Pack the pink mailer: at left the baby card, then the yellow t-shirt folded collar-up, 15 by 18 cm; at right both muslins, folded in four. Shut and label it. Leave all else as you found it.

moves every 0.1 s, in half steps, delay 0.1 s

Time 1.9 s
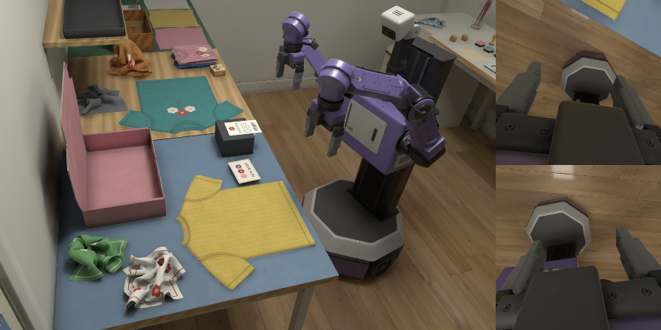C539 R551688602500600500447500585094e562667677 L566677492500600500447500585094e637654523

hold
R500498500 L500498500
R500490500e500490500 L500490500e500490500
R500480500e500480500 L500480500e500480500
R500468500e500468500 L500468500e502466500
R502458500e500458500 L502458500e500458500
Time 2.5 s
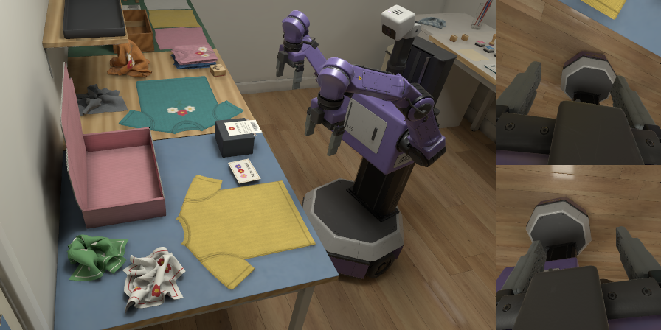C539 R551686602500600500447500585094e562664677 L566675492500600500447500585094e637652523

R500448500e502450500 L500448500e498454498
R500438500e505444497 L500438500e493454497
R500440500e504444499 L500440500e493454497
R500444500e502446500 L500444500e496452499
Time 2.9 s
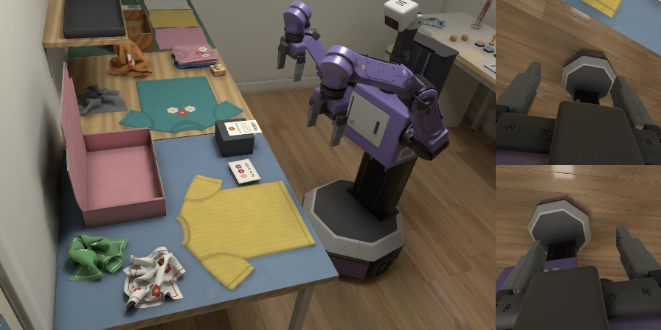C539 R551676602500600500447500585094e563654677 L566665492500600500447500585094e637643522

R502450500e500450500 L500450500e500450500
R500450500e500450500 L500450500e500450500
R500450500e500450500 L500448500e500450500
R500448500e500448500 L500446500e498450500
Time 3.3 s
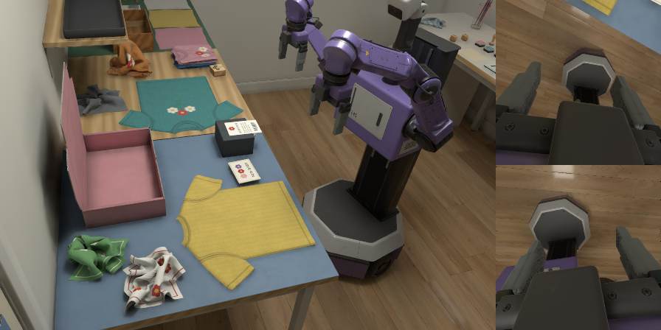C539 R551666602500600500447500585094e563645677 L566656492500600500447500585094e636634522

R500450500e500450500 L500450500e500448500
R500448500e500450500 L500450500e500450500
R500452500e500452500 L500452500e502450500
R502452500e500452500 L500452500e502450500
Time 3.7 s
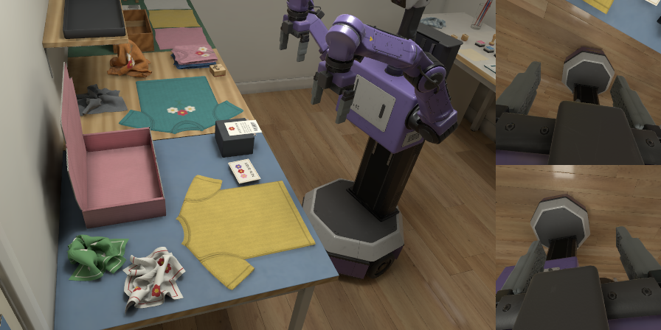C539 R551657602500600500447500585094e563636677 L566647492500600500447500585094e636625522

R502452500e500452500 L500450500e500450500
R500448500e500450500 L500448500e498450500
R500450500e500450500 L500450500e500448502
R500452500e500450500 L500452500e502448502
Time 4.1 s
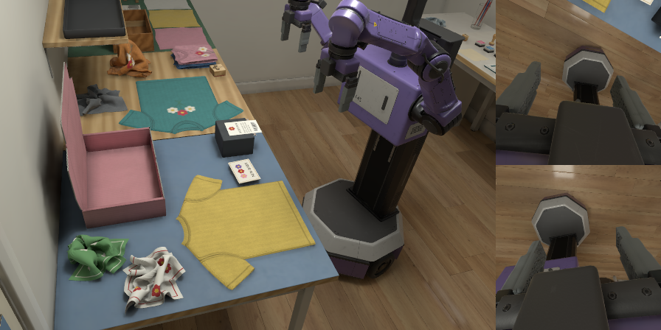C539 R551648602500600500447500585094e563627677 L566638492500600500447500585094e636616522

R500450500e500450500 L500448500e500450500
R500450500e500450500 L500448500e500450500
R500448500e500450500 L500450500e500450500
R500452500e500450500 L500452500e502448500
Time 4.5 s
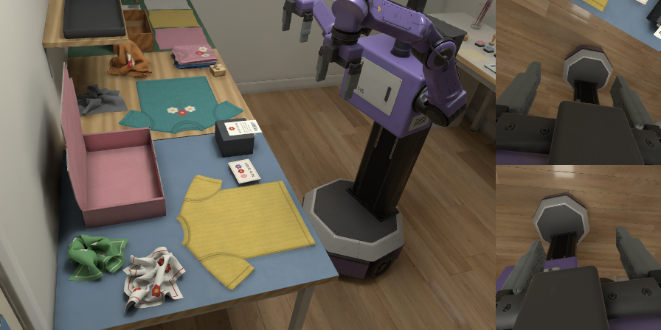C539 R551639601500600500447500585094e563618677 L566629492500600500447500585094e636607522

R500450500e500450500 L502450500e502448500
R500450500e500450500 L502450500e502448500
R500452502e498452500 L500452500e502448502
R500460500e495456503 L500460500e507444503
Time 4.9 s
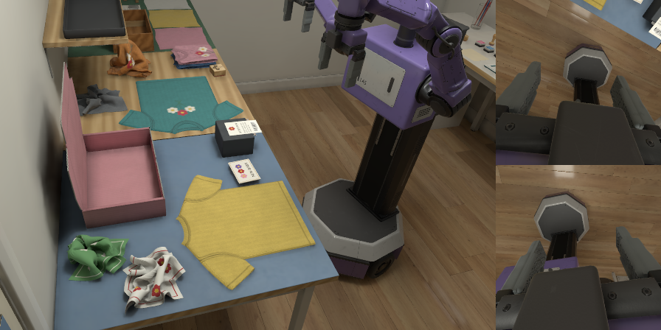C539 R551630601500600500447500585094e563609677 L566620492500600500447500585094e637598522

R500470500e495466503 L500470500e507454503
R500482500e496480503 L500482500e504472501
hold
hold
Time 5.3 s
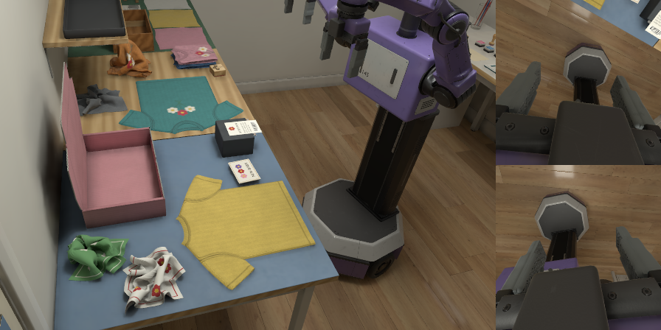C539 R551625602500600500447500585094e562605678 L566615492500600500447500585094e637592523

hold
B500500503
B500500512
B500500525
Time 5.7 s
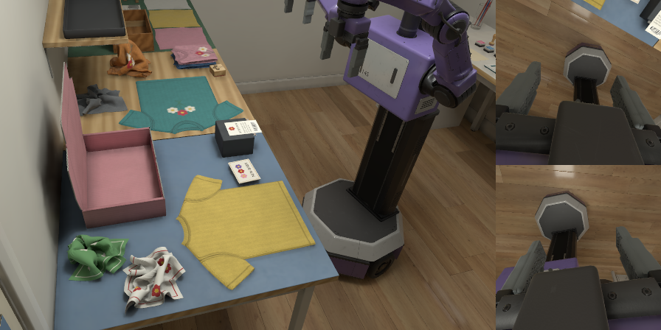C539 R551625601500600500446500584094e561605676 L567615492500600500446500584094e638592522

L504500497 B500500540
R503498495 B500500553
R503498495 L505500495 B500500563
B500500570
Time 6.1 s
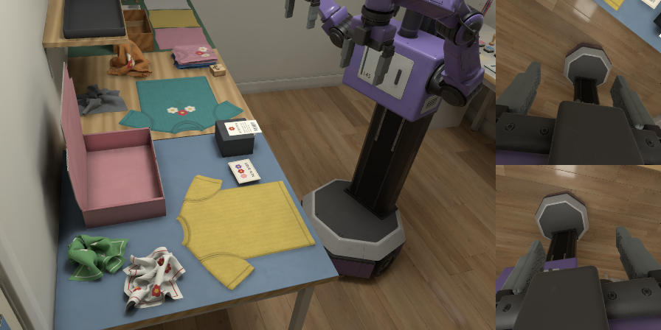C539 R553625585500600500434500575094e552604662 L585615480500600500434500576094e651592521

B500500575
R500500500 B500500577
B500500575
B500500571
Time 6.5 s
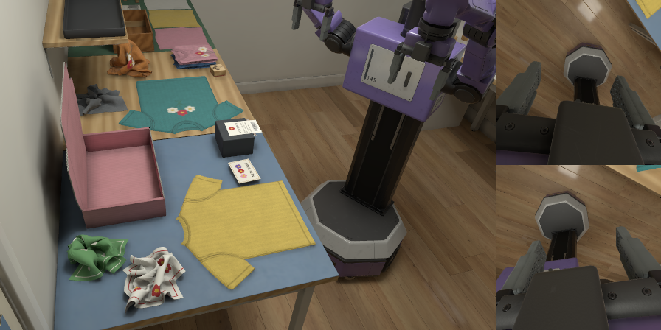C539 R560625562500600500419500559094e542604637 L614615467500600500419500559094e669592521

B500500565
B500500555
B500500543
B500500530
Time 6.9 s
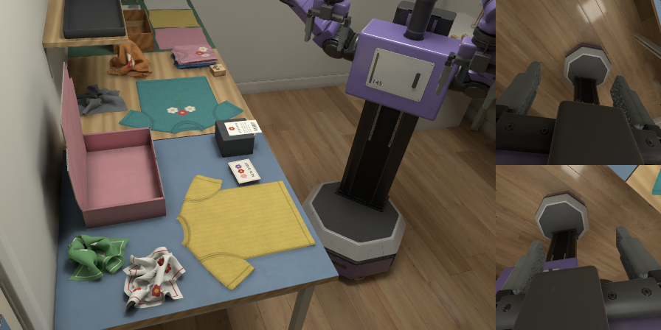C539 R568625547500600500411500545094e538604618 L638615461500600500411500545094e683592524

L496498503 B500500516
R496500503 L494498501 B503500504
B509500499
R496500501 B519500499
